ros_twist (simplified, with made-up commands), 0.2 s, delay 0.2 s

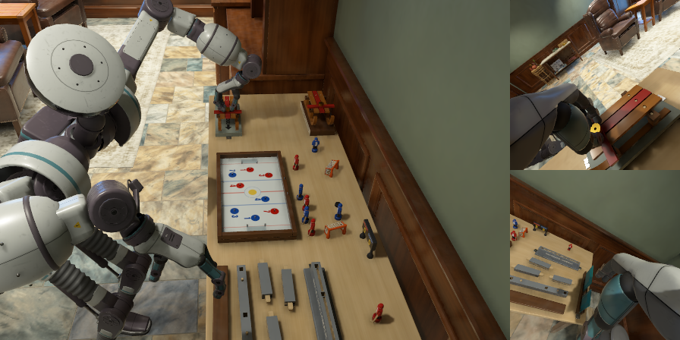R 542 -400 367, 0 0 -100, 100 0 0, 119, tips 21 -14 152, 30 130 154, 6 130 155. L 376 751 110, 0 0 -100, 100 6 0, 16, tips 22 -38 153, 33 -75 154, 9 -74 155. Base. Camera 766 -932 1127, -12 77 -63, 99 16 2

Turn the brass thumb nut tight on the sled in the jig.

right_twist: {linear: {x: 0.000, y: 0.000, z: 0.000}, angular: {x: 0.00, y: 0.00, z: 0.00}}
right_gripper: {position: 0.119}
right_thumb: {thumb_x: 0.000, thumb_y: 0.000, thumb_z: 0.000}
right_index: {index_x: 0.000, index_y: 0.000, index_z: 0.000}
right_middle: {middle_x: 0.000, middle_y: 0.000, middle_z: 0.000}
left_twist: {linear: {x: 0.002, y: 0.002, z: 0.000}, angular: {x: 0.01, y: 0.01, z: -2.06}}
left_gripper: {position: 0.001}
left_thumb: {thumb_x: 0.000, thumb_y: 0.000, thumb_z: 0.000}
left_index: {index_x: 0.000, index_y: 0.000, index_z: 0.000}
left_middle: {middle_x: 0.000, middle_y: 0.000, middle_z: 0.000}
cmd_vel: {linear: {x: 0.000, y: 0.000}, angular: {z: 0.00}}
